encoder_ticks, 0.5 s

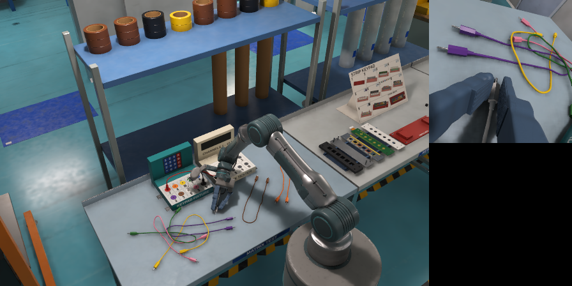R joints -2 60 86 43 79 12, 517 182 19, -51 66 -55, 67 71 22, 12. Torso joints 204. Base. Camera -483 817 1347, 65 -42 -63, -56 -82 -3
2027,2732,3030,2541,2949,2183,12,204,0,0,2048

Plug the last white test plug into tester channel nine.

1986,2697,3124,2552,2906,2144,10,204,0,0,2048
